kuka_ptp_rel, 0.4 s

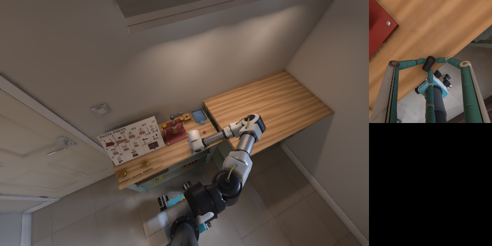R joints 73 62 -123 124 49 -62 -119, 378 -291 18, 2 -7 -100, -96 -29 0, 32, tips 0 -22 200, 20 11 199, -19 11 199. Torso joints 464. Camera 37 -39 1211, 44 -21 -87, -44 -90 0

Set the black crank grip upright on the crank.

GRIP(12.2)
SET_thumb({thumb_x 0.0, thumb_y 3.3, thumb_z -3.1})
SET_index({index_x -4.3, index_y -3.5, index_z -3.3})
SET_middle({middle_x 4.4, middle_y -3.5, middle_z -3.5})
